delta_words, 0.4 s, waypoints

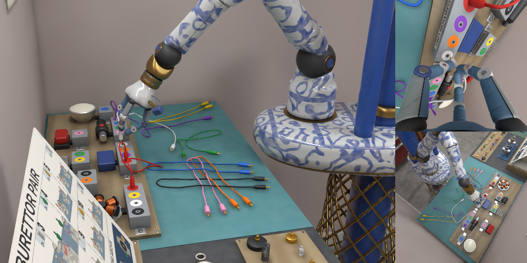R -218 554 1280, -55 82 -13, -81 -57 -13, 10, tips 0 -25 147, 4 -4 142, -8 -3 142. Base. Camera 1476, 0 41 91, 100 -1 0

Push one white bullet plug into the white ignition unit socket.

R right 1 down 7 away 2 tipaway 2 tipright 3 open 9i483499489m519498488 B500500500
